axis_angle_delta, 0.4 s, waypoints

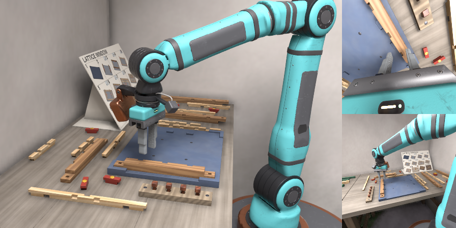R 507 255 882, -1 1 -100, 41 91 0, 37. Camera 398 1089 1264, 5 -95 -32, -100 -7 4

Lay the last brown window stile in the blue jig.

position: 9.8 -2.9 0.4; rotation: -0.01 0.00 -1.00 36.9; gripper: 4.2
